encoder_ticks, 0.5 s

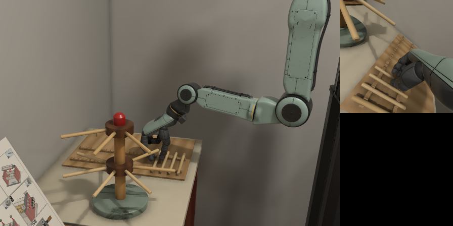R joints 14 -8 103 9 -63 -16, 496 -60 40, -7 0 -100, 100 0 -7, 15, tips 20 39 149, 30 73 150, 8 73 150, -13 48 80. Torso joints 783. Camera 246 1213 712, 15 -92 -36, -98 -17 3
2212,1953,3218,2149,1332,1864,15,20,39,149,30,73,150,8,73,150,-13,48,80,783

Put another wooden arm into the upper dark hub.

2211,1954,3195,2150,1356,1861,16,20,39,148,31,73,150,8,73,150,-13,48,79,783
